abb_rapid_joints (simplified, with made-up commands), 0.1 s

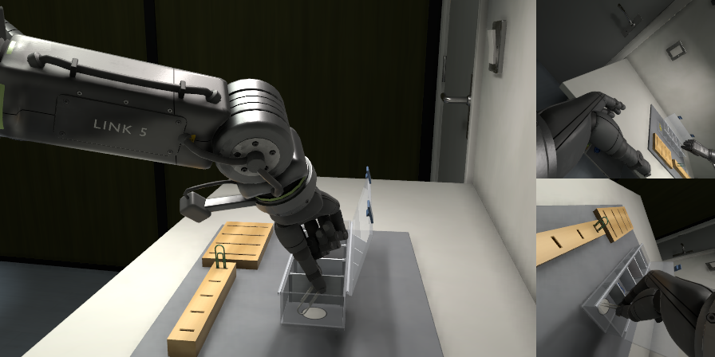R joints 93 43 -109 65 129 -47 -88, 654 -252 51, 37 -10 -92, 10 99 -7, 0, tips 13 35 105, 14 42 105, 6 37 57, -8 35 51, -18 34 46. L joints -40 48 37 132 97 -38 68, 400 286 128, 34 -94 -8, -85 -34 41, 81, tips 13 10 103, 18 -89 104, 3 -89 105, -11 -90 102, -24 -88 86. Torso joints 685. Base. Camera 641 -791 302, -7 97 -25, 100 7 -1
T_ROB_R: MoveAbsJ [93.4,43.3,-108.5,64.6,129.3,-47.5,-87.7], v10, fine, tool0;
T_ROB_R: g_MoveTo 0.0;
T_ROB_R: Set_thumb [13.1,34.9,105.1];
T_ROB_R: Set_index [14.1,42.3,105.3];
T_ROB_R: Set_middle [5.7,36.8,57.0];
T_ROB_R: Set_ring [-8.2,34.9,50.9];
T_ROB_R: Set_little [-18.3,33.9,46.0];
T_ROB_L: MoveAbsJ [-40.3,48.5,37.3,132.0,97.1,-38.0,68.4], v10, fine, tool0;
T_ROB_L: g_MoveTo 80.6;
T_ROB_L: Set_thumb [12.6,10.3,103.3];
T_ROB_L: Set_index [17.8,-89.0,104.3];
T_ROB_L: Set_middle [3.3,-89.5,105.3];
T_ROB_L: Set_ring [-10.6,-90.1,102.1];
T_ROB_L: Set_little [-23.7,-87.9,85.8];
Set_torso [684.6];
Set_base [0.0,0.0,0.0];

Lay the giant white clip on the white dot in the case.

T_ROB_R: MoveAbsJ [91.2,42.0,-108.8,62.2,130.8,-46.4,-90.2], v100, fine, tool0;
T_ROB_R: Set_thumb [15.1,41.8,103.1];
T_ROB_R: Set_index [15.1,37.5,103.7];
T_ROB_R: Set_middle [5.7,36.8,56.9];
T_ROB_R: Set_ring [-8.2,34.9,50.8];
T_ROB_R: Set_little [-18.0,33.4,46.5];
Set_base [0.1,0.1,0.0];
